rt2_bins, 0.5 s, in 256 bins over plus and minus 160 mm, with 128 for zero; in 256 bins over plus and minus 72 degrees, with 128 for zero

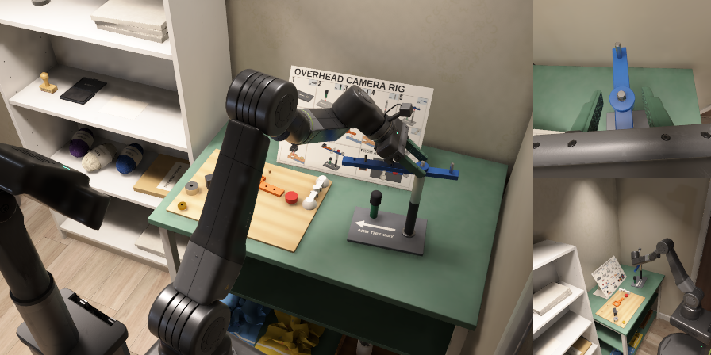R 690 -201 254, 23 -72 -65, -95 -30 -1, 49. Camera -343 -483 1143, 60 43 -67, 56 -83 -3

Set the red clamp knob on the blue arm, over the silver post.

0 123 155 177 135 131 128 141
